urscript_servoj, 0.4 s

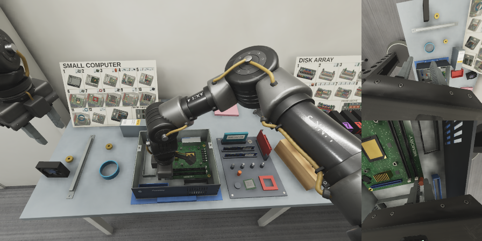R joints 92 -9 -120 93 -59 1 102, 433 32 36, 0 1 -100, -100 0 0, 11. L joints 136 43 -125 126 -71 25 -125, 430 310 306, 1 0 -100, 93 -37 0, 44. Torso joints 781. Base. Head -3 47. Camera 130 -4 651, 68 -4 -73, -5 -100 0
servoj([1.6094, -0.1614, -2.0939, 1.6177, -1.0361, 0.0094, 1.7774]) # right
rq_move(229) # right
servoj([2.3801, 0.7515, -2.1809, 2.1918, -1.2327, 0.4448, -2.1796]) # left
rq_move(152) # left
set_torso([0.781])
set_base([0.000, 0.000, 0.0000])
set_head([-0.0514, 0.8195])

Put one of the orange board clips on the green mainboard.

servoj([1.6096, -0.1705, -2.1134, 1.6058, -1.0198, 0.0186, 1.7757]) # right
rq_move(255) # right
servoj([2.3788, 0.7515, -2.1814, 2.1907, -1.2324, 0.4441, -2.1807]) # left
set_base([0.000, 0.000, 0.0005])
set_head([-0.0485, 0.8210])
